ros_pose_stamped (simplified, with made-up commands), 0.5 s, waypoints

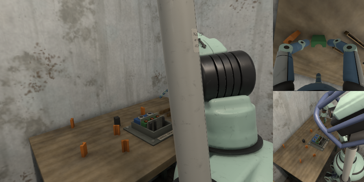R 477 -461 51, 0 0 -100, -5 100 0, 106, tips 0 -35 147, 31 18 146, -97 56 127. Base. Camera -226 421 397, 77 -59 -24, -62 -78 -6
pose: {position: {x: 0.4768, y: -0.4615, z: 0.0510}, orientation: {x: 0.024, y: -1.000, z: -0.001, w: 0.001}}
gripper: {position: 0.1058}
thumb: {thumb_x: 0.0000, thumb_y: -0.0355, thumb_z: 0.1468}
index: {index_x: 0.0307, index_y: 0.0176, index_z: 0.1462}
middle: {middle_x: -0.0967, middle_y: 0.0561, middle_z: 0.1273}
base: {forward: 0.0000, left: 0.0000, turn_left: 0.000}

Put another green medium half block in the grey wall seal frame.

pose: {position: {x: 0.4767, y: -0.4616, z: 0.0512}, orientation: {x: 0.024, y: -1.000, z: -0.001, w: 0.001}}
gripper: {position: 0.0963}
thumb: {thumb_x: 0.0000, thumb_y: -0.0294, thumb_z: 0.1458}
index: {index_x: 0.0227, index_y: 0.0133, index_z: 0.1470}
middle: {middle_x: -0.0970, middle_y: 0.0557, middle_z: 0.1274}
